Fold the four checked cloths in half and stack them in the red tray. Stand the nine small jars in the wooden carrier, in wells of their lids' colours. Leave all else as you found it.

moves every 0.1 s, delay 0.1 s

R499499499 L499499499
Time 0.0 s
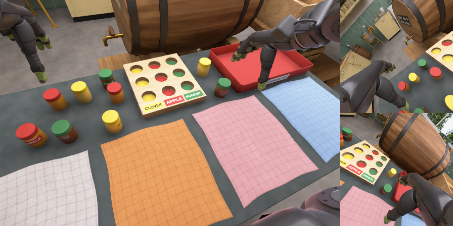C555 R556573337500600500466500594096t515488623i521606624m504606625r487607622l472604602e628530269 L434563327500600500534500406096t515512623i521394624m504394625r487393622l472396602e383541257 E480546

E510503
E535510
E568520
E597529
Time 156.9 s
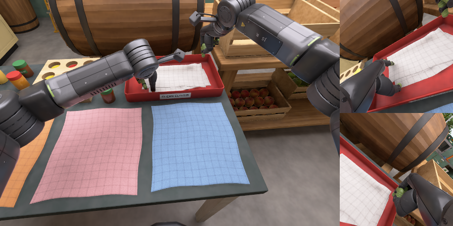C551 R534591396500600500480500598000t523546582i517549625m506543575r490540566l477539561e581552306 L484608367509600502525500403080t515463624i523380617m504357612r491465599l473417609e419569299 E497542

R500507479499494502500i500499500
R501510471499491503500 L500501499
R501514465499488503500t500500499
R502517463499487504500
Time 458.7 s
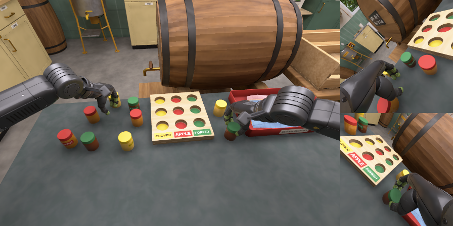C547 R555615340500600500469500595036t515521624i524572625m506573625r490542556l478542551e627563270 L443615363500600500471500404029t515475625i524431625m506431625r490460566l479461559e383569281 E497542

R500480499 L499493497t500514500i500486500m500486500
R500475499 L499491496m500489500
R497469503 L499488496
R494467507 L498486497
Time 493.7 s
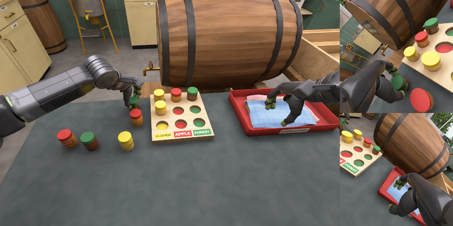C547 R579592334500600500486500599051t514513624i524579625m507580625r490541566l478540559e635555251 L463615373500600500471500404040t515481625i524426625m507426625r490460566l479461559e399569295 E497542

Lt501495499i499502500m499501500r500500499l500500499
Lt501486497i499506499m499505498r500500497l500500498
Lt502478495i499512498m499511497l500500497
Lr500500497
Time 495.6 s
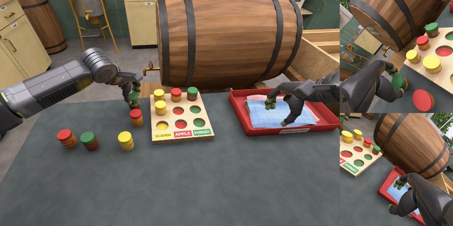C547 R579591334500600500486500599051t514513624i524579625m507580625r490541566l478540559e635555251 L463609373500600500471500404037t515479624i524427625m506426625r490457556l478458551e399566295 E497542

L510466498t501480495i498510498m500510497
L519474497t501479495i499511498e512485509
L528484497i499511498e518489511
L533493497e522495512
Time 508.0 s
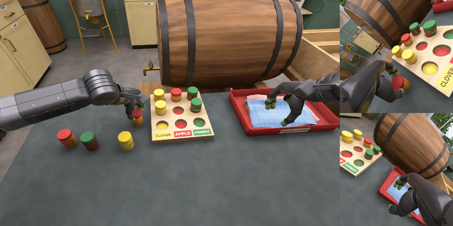C547 R579591334500600500486500599051t514513624i524579625m507580625r490541566l478540559e635555251 L468615356500600500471500404038t515479624i524427625m506426625r491460558l479460553e393565291 E497542

hold
L499494499r499499499l500499499
L499488499e499491500
L499480499
L499475499t501486498r500499499
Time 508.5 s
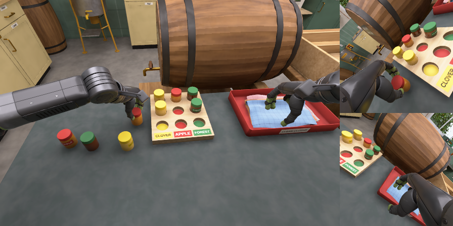C547 R579592334500600500486500599051t514513624i524579625m507580625r490541566l478540559e635555251 L468613356500600500471500404038t515479624i524427625m506426625r490459557l478458552e393564291 E497542

L500469499t502485497i499507499l500500499
L502465500t502482496i499508498m500508498r500499499
L510467502t502480495i499510498m500509498r500499499
L520474504t501479495
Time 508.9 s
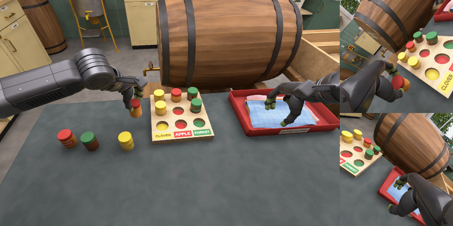C547 R579592334500600500486500599051t514513624i524579625m507580625r490541566l478540559e635555251 L470599357500600500471500404037t515479624i524427625m506426625r490458556l478458551e394557293 E497542

L529484507m499510497e524490517
L534492509e530493519
L535498509e530496517
L535498508
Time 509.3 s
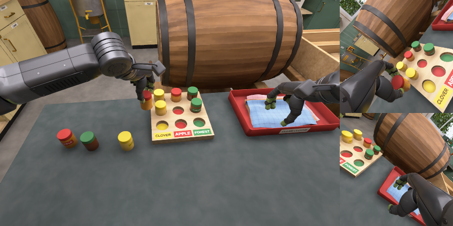C547 R579591334500600500486500599051t514513624i524579625m507580625r490541566l478540559e634555251 L481595359500600500471500404037t515478624i524427625m506426625r490457556l478458551e402554298 E497542

L535498508
L535499509
L536499509
L535500508
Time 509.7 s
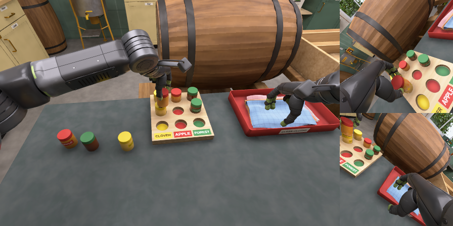C547 R579592334500600500486500599051t514513624i524579625m507580625r490541566l478540559e634555251 L496596363500600500471500404037t515478624i524427625m506426625r490457556l478458551e416554304 E497542

L530504507
L524509506e524502505
L514515503
L506518501
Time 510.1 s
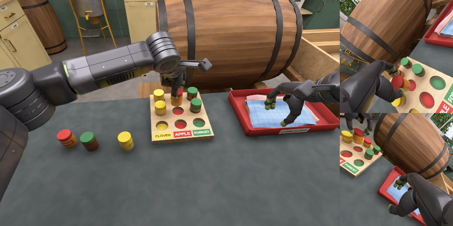C547 R579592334500600500486500599051t514513624i524579625m507580625r490541566l478540559e634555251 L508599367500600500471500404037t515478624i524427625m506426625r490457556l478458551e429555308 E497542

L501518499
L500515499
L499511499
L499507499
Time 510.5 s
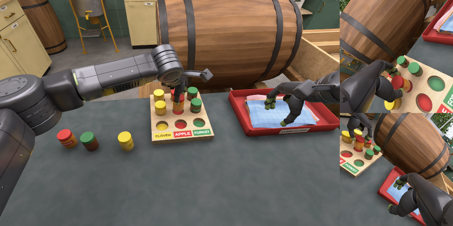C547 R579592334500600500486500599051t514513624i524579625m507580625r490541566l478540559e634555251 L508606367500600500471500404037t515478624i524427625m506426625r490457556l478458551e430558308 E497542

L499503499
hold
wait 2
L499500499
L500501499
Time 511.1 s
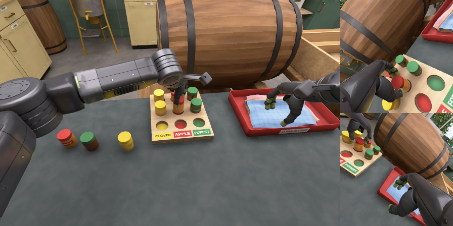C547 R579592334500600500486500599051t514513624i524579625m507580625r490541566l478540559e634555251 L508608367500600500471500404037t515478624i524427625m506426625r490457556l478458551e430560308 E497542

L500502499
L500501499
L499502499
L499502499
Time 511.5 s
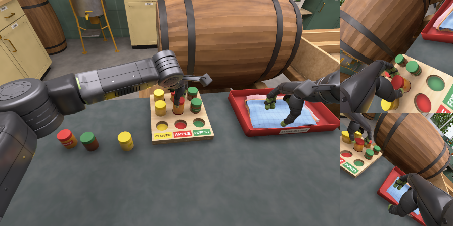C547 R579592334500600500486500599051t514513624i524579625m507580625r490541566l478540559e634555251 L509609367500600500471500404037t515478624i524427625m506426625r490457556l478458551e430560308 E497542

L499503499
L499503499
L499504499
L499504499
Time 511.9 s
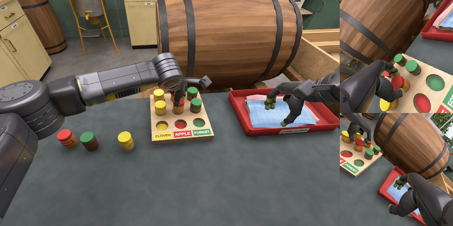C547 R579592334500600500486500599051t514513624i524579625m507580625r490541566l478540559e634555251 L509610367500600500471500404037t515478624i524427625m506426625r490457556l478458551e430562307 E497542

L499503499
L499502499
L499501499
L499501499
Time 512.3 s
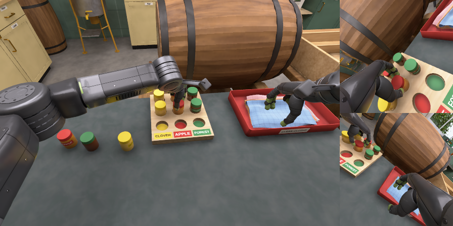C547 R579592334500600500486500599051t514513624i524579625m507580625r490541566l478540559e634555251 L509613367500600500471500404037t515478624i524427625m506426625r490457556l478458551e430563307 E497542

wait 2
Lt500490498i499505499m500505499
Lt500500499i500501500m500501500
Lt500501500i500499500m500499500
Lt500501500i500498500m500498500
Lt500501500i500497500m500497500
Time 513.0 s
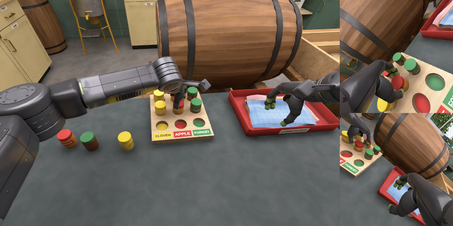C547 R579592334500600500486500599051t514513624i524579625m507580625r490541566l478540559e634555251 L509613367500600500471500404040t515481624i524426625m506425625r490457556l478458551e430563307 E497542

Lt500502500i500497500m500497500
Lt500505500i500496500m500496500r500500503l500501503
L499499499m500495500r500501504
Lm501496500r500502507l501502506
Lm501497500l501501504
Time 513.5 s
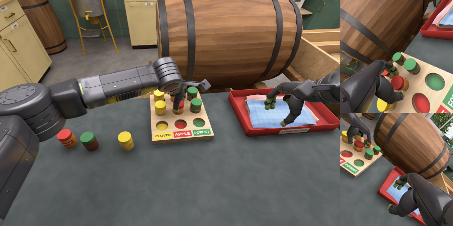C547 R579592334500600500486500599051t514513624i524579625m507580625r490541566l478540559e634555252 L509613367500600500471500404051t515486624i524421625m506420625r490459560l478460554e430563307 E497542

Lr500500504l500500503
Lr500500502l500500502
Lm500499500r500500502l501501502
Lm500499501l501501502
Lr500500502
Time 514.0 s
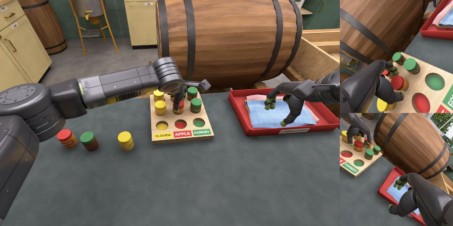C547 R579592334500600500486500599051t514513624i524579625m507580625r490541566l478540559e634555252 L509613367500600500471500404052t515486624i524421625m507418625r490459565l479461559e430563307 E497542

Lm500500501r500501501
hold
hold
hold
L499494499m499500499
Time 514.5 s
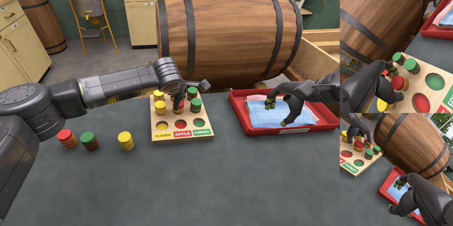C547 R579592334500600500486500599051t514513624i524579625m507580625r490541566l478540559e634555251 L509613367500600500471500404052t515486624i524421625m507418626r490460566l479461559e430563307 E497542

L499488499m499501499
L499481499e500488501
L498477498m500501500e497486500
L490476494e490486499
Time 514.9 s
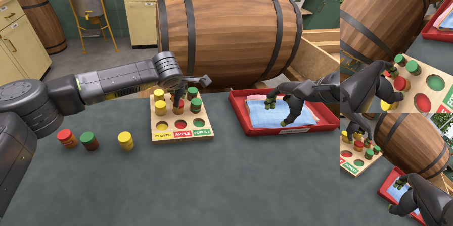C547 R579592334500600500486500599051t514513624i524579625m507580625r490541566l478540559e634555251 L508607367500600500471500404051t515486624i524421625m506419625r490460566l479461559e429559308 E497542

L481479490
L472486486
L467494484
L466499483
